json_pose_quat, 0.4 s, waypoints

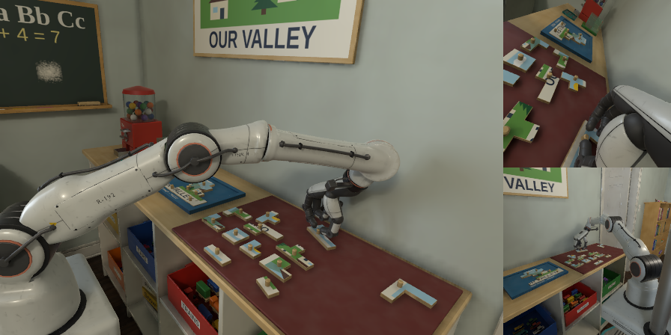R 719 -205 25, 0 0 -100, 26 96 0, 8, tips 24 46 154, 25 88 156, 9 62 105, -14 57 93, -31 56 84. Base. Camera 50 -639 479, 63 70 -33, 75 -65 5
{"arm": {"position": [0.719, -0.205, 0.025], "rotation": [0.000, -0.133, -0.991, 0.002], "gripper": 0.008, "thumb": [0.024, 0.046, 0.154], "index": [0.025, 0.088, 0.156], "middle": [0.009, 0.062, 0.105], "ring": [-0.014, 0.057, 0.093], "little": [-0.031, 0.056, 0.084]}, "base": [0.000, 0.000, 0.000]}

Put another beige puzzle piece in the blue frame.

{"arm": {"position": [0.719, -0.204, 0.015], "gripper": 0.000, "thumb": [0.024, 0.051, 0.154], "index": [0.025, 0.083, 0.156], "ring": [-0.015, 0.057, 0.093], "little": [-0.030, 0.056, 0.084]}}
